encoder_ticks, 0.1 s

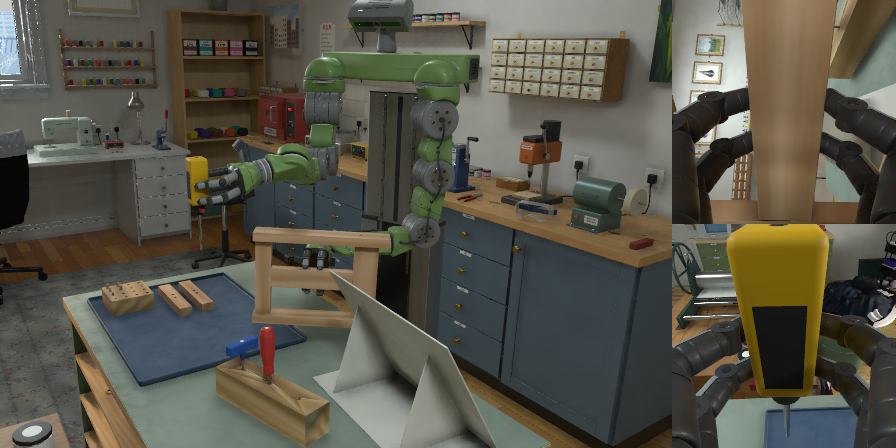R joints -28 12 72 24 97 68 -48, 760 -53 426, 91 -38 -19, -38 -92 0, 34, tips 18 -25 145, 18 25 144, -18 25 144, -18 -25 145. L joints -41 -3 1 93 65 87 -115, 543 115 189, 85 53 0, 1 -1 -100, 42, tips 19 31 144, 18 -27 144, -18 -27 144, -18 32 145. Torso joints 794. Base. Camera 1688 1002 747, -78 -56 -28, -58 81 2
1729,2185,2868,2320,3155,2817,1504,34,18,-25,145,18,25,144,-18,25,144,-18,-25,145,1580,2014,2059,3102,2784,3035,741,42,19,31,144,18,-27,144,-18,-27,144,-18,32,145,794,0,0,2048

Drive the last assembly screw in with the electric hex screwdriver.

1780,2199,2845,2294,3132,2810,1549,20,18,23,113,18,-32,101,-18,-33,100,-18,35,96,1544,1900,2068,3226,2840,2874,777,28,18,-17,118,18,32,102,-18,31,102,-18,-32,100,796,0,0,2048
